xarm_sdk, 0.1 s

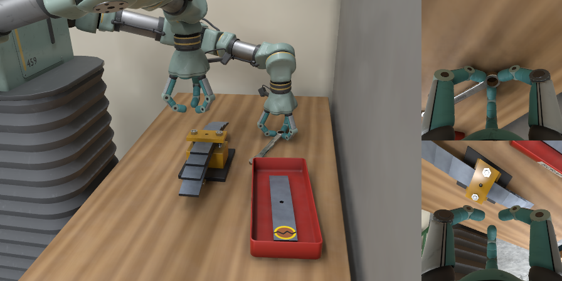R 446 43 1012, 0 0 -100, 0 -100 0, 27, tips 0 -22 132, 19 11 132, -18 11 132. L 644 292 838, 3 8 -100, 33 94 8, 23, tips 0 20 131, 16 -10 130, -16 -10 130. Base. Camera 698 -824 1368, -21 87 -44, 98 21 -4
right.set_servo_cartesian([446.0, 43.2, 1011.6, 179.9, 0.0, 0.1])
right.set_gripper_position(161)
right.move_thumb(0.0, -21.8, 132.3)
right.move_index(18.9, 10.6, 132.4)
right.move_middle(-18.0, 10.7, 132.1)
left.set_servo_cartesian([644.0, 291.5, 838.2, 175.4, 0.1, 160.7])
left.set_gripper_position(139)
left.move_thumb(0.0, 20.3, 130.7)
left.move_index(16.5, -10.2, 129.8)
left.move_middle(-16.4, -9.8, 129.9)
base.move(0.0, 0.0, 0.0)

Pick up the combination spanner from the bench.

right.set_servo_cartesian([446.0, 43.4, 1011.6, 179.9, 0.0, 0.1])
right.move_thumb(0.0, -21.7, 132.3)
right.move_index(19.3, 10.2, 132.2)
right.move_middle(-18.1, 10.8, 132.1)
left.set_servo_cartesian([643.9, 291.9, 846.1, 175.3, 0.1, 160.7])
left.set_gripper_position(49)
left.move_thumb(0.0, 9.0, 124.0)
left.move_index(0.7, -1.0, 118.6)
left.move_middle(-2.0, -1.2, 119.1)
base.move(0.2, 0.1, 0.0)
